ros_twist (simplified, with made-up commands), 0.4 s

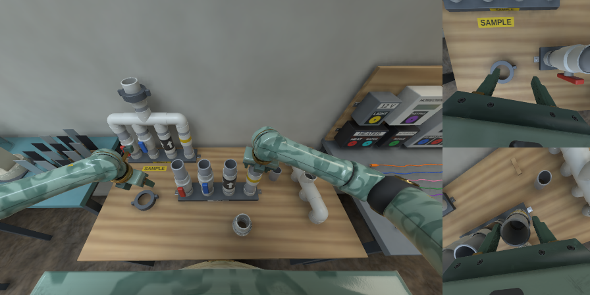R 450 -137 941, 27 -5 -96, -26 -97 -2, 66. L 414 310 889, 25 -7 -96, -26 -96 0, 66. Base. Head 0 50. Camera 117 0 1457, 64 0 -77, 0 -100 0

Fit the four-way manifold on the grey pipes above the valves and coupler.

right_twist: {linear: {x: 0.000, y: -0.014, z: 0.117}, angular: {x: 0.00, y: 0.00, z: -0.04}}
right_gripper: {position: 0.066}
left_twist: {linear: {x: 0.000, y: 0.000, z: 0.000}, angular: {x: 0.00, y: 0.00, z: 0.00}}
left_gripper: {position: 0.066}
cmd_vel: {linear: {x: 0.000, y: 0.000}, angular: {z: 0.000}}
head: {pan: 0.00, tilt: 0.00}
